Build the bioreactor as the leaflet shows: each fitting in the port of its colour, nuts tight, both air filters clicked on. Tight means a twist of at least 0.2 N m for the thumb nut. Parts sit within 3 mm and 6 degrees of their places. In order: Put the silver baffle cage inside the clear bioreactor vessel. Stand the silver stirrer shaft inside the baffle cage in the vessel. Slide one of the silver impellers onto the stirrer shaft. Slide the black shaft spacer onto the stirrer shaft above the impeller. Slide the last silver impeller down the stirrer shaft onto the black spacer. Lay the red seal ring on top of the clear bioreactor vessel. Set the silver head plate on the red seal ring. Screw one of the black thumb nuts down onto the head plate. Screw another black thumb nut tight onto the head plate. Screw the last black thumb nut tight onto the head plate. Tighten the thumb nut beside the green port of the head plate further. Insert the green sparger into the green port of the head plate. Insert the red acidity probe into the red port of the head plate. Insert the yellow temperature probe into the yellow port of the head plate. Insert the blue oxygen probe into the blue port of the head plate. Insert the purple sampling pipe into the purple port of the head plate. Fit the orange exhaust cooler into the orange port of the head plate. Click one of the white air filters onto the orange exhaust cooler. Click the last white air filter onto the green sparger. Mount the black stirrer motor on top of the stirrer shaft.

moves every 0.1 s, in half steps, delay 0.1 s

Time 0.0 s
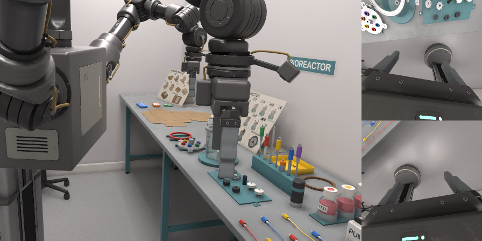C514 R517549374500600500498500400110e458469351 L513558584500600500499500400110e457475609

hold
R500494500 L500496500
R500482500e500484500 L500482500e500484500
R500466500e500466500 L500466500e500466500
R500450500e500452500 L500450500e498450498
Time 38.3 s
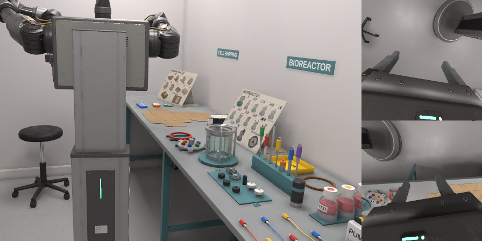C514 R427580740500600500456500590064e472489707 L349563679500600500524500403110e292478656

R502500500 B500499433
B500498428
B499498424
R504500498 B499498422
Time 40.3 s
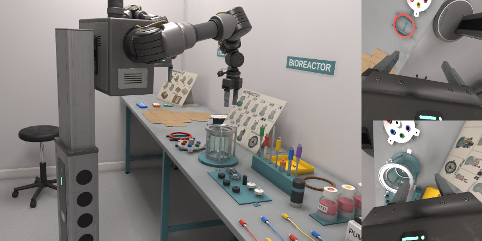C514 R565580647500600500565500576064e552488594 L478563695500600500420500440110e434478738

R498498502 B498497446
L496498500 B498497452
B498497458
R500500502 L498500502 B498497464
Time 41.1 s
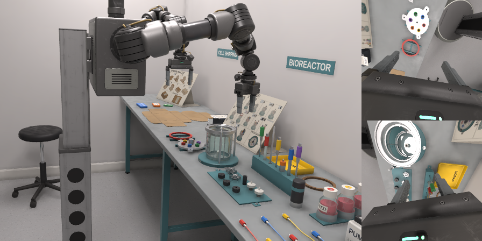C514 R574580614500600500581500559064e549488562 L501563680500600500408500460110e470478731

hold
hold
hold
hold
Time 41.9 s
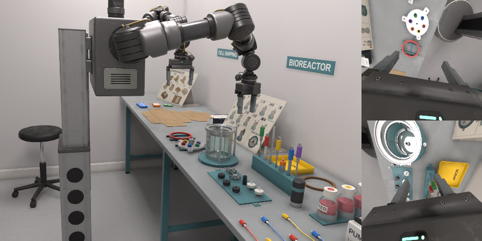C514 R575580611500600500581500558064e548488560 L501563680500600500408500461110e472478731

R557492424500500500473
R566498411
R568502411500500500466
R561506420
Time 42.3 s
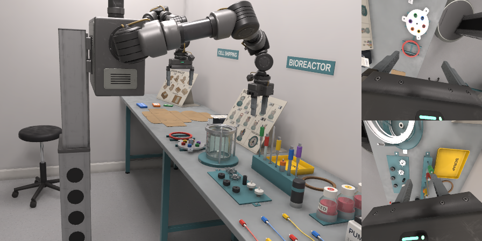C514 R586578596500600500581500558043e550487551 L501563680500600500408500461110e472478731

R549508435500500500491
R535508452
R526508467
R516510480
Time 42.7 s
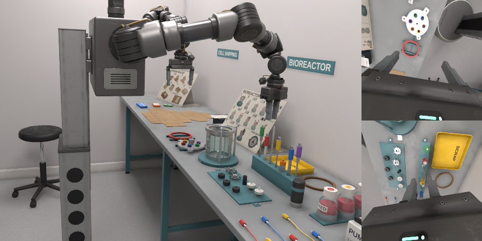C514 R595580584500600500581500558027e552489544 L501563680500600500408500461110e472478731

R509510487
hold
R500502498
hold
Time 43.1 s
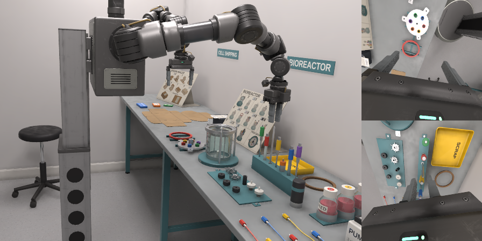C514 R597582582500600500581500558027e553491543 L501563680500600500408500461110e472478731

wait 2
R504516500
R506532501
R506544501
R504542500
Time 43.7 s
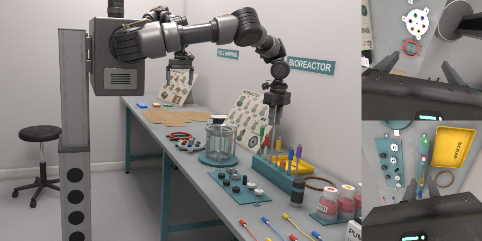C514 R598585582500600500581500558027e553493544 L501563680500600500408500461110e472478731

R500536500
R498526498
hold
R500504500
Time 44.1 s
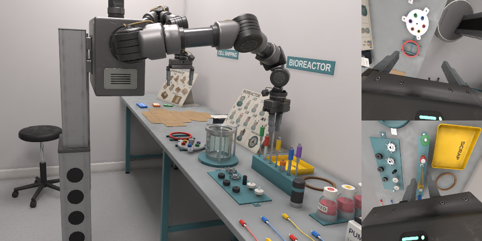C514 R598592582500600500581500558027e554498545 L501563680500600500408500461110e472478731

hold
R500500500500500500473
R500500500
hold
hold
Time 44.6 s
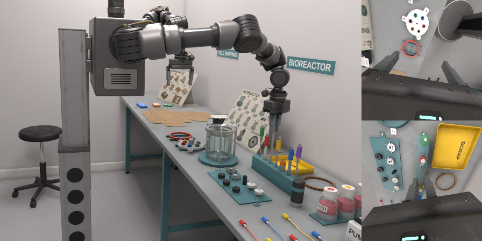C514 R598592582500600500581500558010e554498545 L501563680500600500408500461110e472478731

hold
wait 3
R500472500
R500442500
R500402500
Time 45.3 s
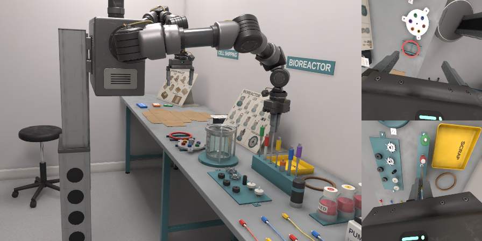C514 R598591582500600500581500558007e554497545 L501563680500600500408500461110e472478731

R498378500
R498366500
R494372503
R480392518
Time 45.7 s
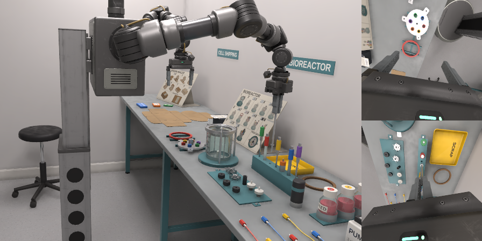C514 R598569582500600500581500558006e551484544 L501563680500600500408500461110e472478731

R460414536
R433436561e472444513
R411452579e472446519
R395474591e477462526
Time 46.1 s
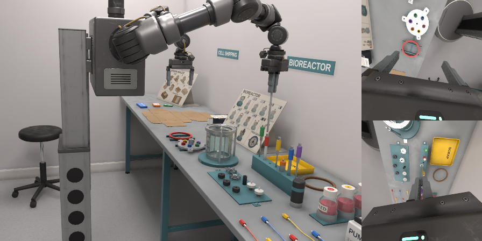C514 R591551588500600500581500558006e546472546 L502563680500600500408500461110e472478731

R391492595500500500500e478474536
R395512593e481486544
R399530592e486500553
R404554584
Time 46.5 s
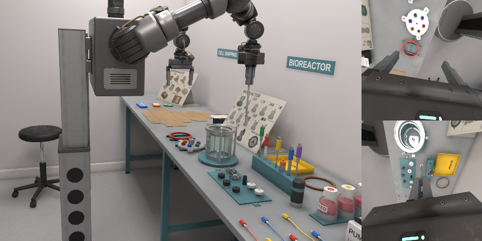C514 R571549606501600500581500558006e541466552 L501563680500600500408500461110e472478731

R413576575
R431598561
R451612545
R471612525
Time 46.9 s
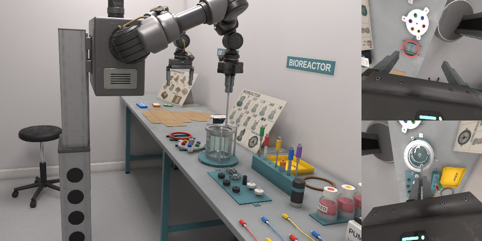C514 R554562622500600500581500558006e542473564 L501563680500600500408500461110e472478731

R487598511
R496572500
R500550498
R500530500
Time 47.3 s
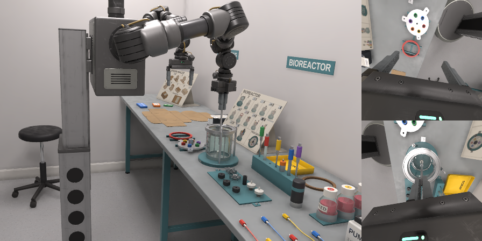C514 R550582625500600500581500558006e545487569 L501563680500600500408500461110e472478731

R500520500
R500508500
hold
hold
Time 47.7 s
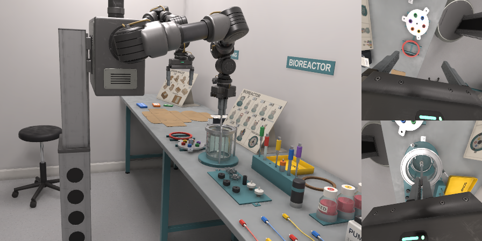C514 R550587625500600500581500558006e545490569 L501563680500600500408500461110e472478731

hold
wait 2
R498512500
R498522500
R498530500
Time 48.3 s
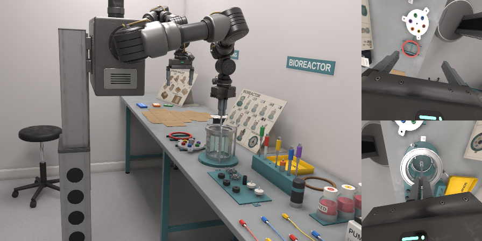C514 R550588625500600500581500558006e546491569 L501563680500600500408500461110e472478731

R500528500
R500526500
R500524500
R500514500
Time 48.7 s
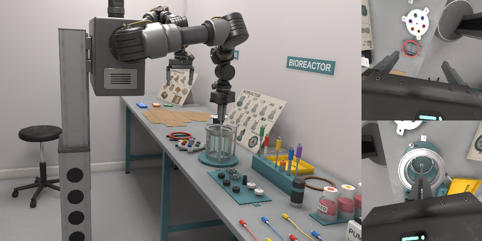C514 R550593625500600500581500558007e546495570 L501563680500600500408500461110e472478731

R500506498
hold
hold
R500502500500500500513
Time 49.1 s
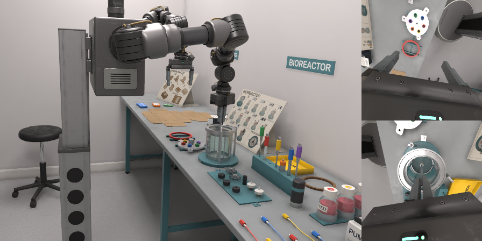C514 R550595625500600500581500558007e546496570 L501563680500600500408500461110e472478731

hold
hold
hold
hold
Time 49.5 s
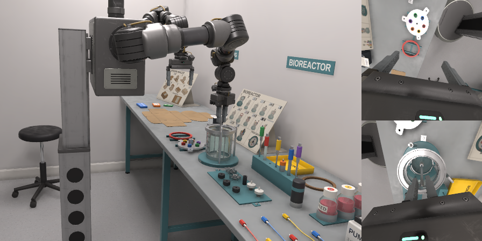C514 R550595625500600500581500558020e546497570 L501563680500600500408500461110e472478731

hold
R500474500
R500450496500500500503
R504442484500502500500
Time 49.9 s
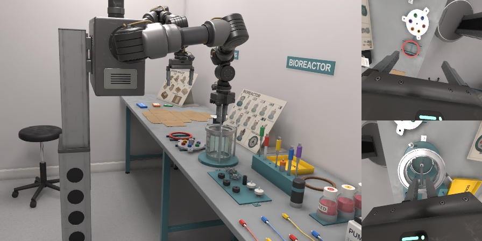C514 R550592625500600500581500558020e546496570 L501563680500600500408500461110e472478731

R506456466500506500513
R515482433500514500500
R523508402500520500510e528496411
R529538382500524502500e531518399
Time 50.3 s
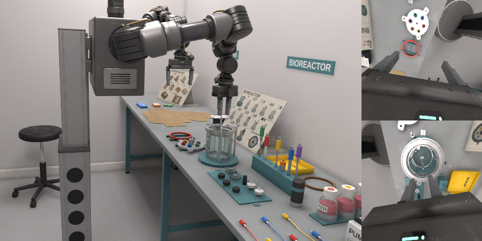C514 R552585616501600500585499553039e548490563 L501563680500600500408500461110e472478731

R529560382500524502507e529536399
R524584394500522500500e523554416
R520600410500518500503
R514616431500514500500
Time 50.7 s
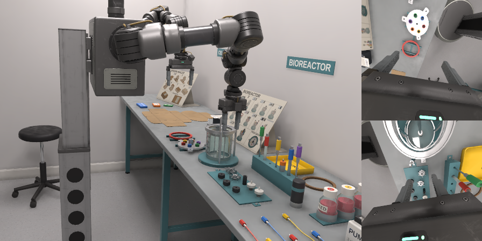C514 R557598594500600500592500539053e553495544 L501563679500600500408500461110e472478731

R512620449500510500500
R508614467500506500500
R504596480498504500500
R501570492
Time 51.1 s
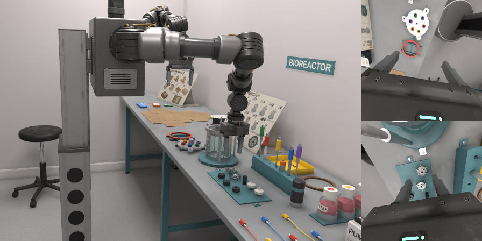C514 R559621585499600500594500534053e555512536 L501563680500600500408500461110e472478731

R500546498e496548498
R500528500
R500520500
R500510500
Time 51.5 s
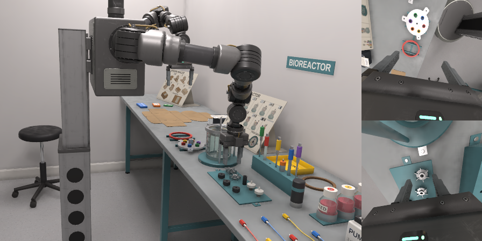C514 R559630585500600500594501533053e555522537 L501563680500600500408500461110e472478731

R500504500
hold
hold
hold
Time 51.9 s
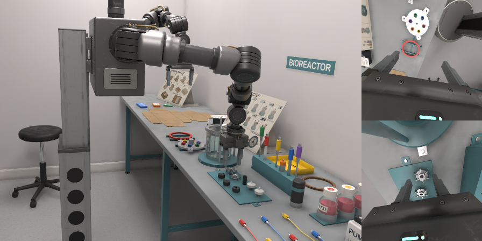C514 R559631585500600500594500533053e555523537 L501563680500600500408500461110e472478731

hold
R500518500
R500536500
R498542500
R500532500
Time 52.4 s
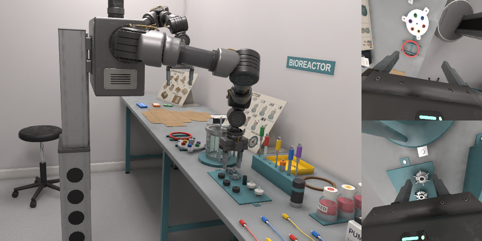C514 R559635585500600500594501533053e554526537 L501563680500600500408500461110e472478731

R500518500
hold
hold
R500500500502500498482
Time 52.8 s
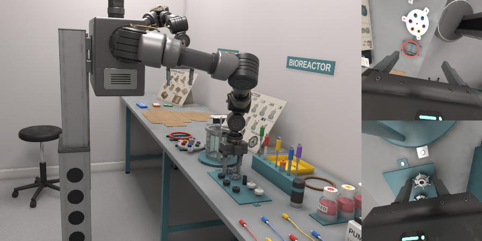C514 R559638585500600500594500533053e554529538 L501563680500600500408500461110e472478731

R500500500
R500500500500500500500
hold
hold
